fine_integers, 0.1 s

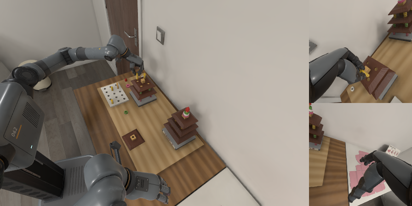R 561 -340 1095, 0 -1 -100, 96 -30 1, 96, tips 17 -13 122, 29 106 123, 6 107 125, -18 107 121. L 636 311 1041, 0 0 -100, -100 5 0, 5, tips 16 -34 124, 24 -57 125, 6 -54 124, -13 -41 60. Base. Camera 530 -440 1664, 19 61 -77, 97 -24 5
56135,-34028,109451,25206,18575,-79,9600,1685,-1269,12194,2906,10596,12350,560,10700,12461,-1797,10680,12108,63619,31135,104077,21615,-22796,78,466,1635,-3432,12391,2440,-5728,12526,560,-5369,12395,-1332,-4108,5994,0,0,0

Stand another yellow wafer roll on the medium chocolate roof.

56096,-34073,109451,25213,18584,-72,9600,1682,-1266,12195,2905,10593,12350,560,10697,12462,-1797,10676,12109,66677,30284,105360,22238,-22452,161,0,1725,-3981,12263,2446,-5286,12394,560,-5217,12321,-1329,-4111,5983,3,4,-3
